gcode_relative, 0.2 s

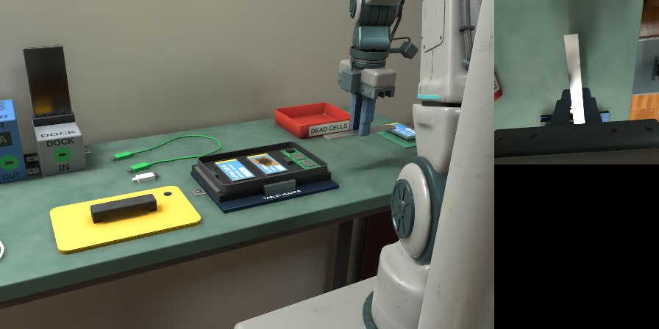R 445 -185 83, 1 0 -100, -100 2 -1, 17. Base. Camera -265 424 409, 81 -42 -41, -45 -89 1

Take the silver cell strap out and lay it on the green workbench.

G91 G1 X-2.5 Y-20.7 Z-25.4 A-0.2 B0.1 C0.0 S0.0
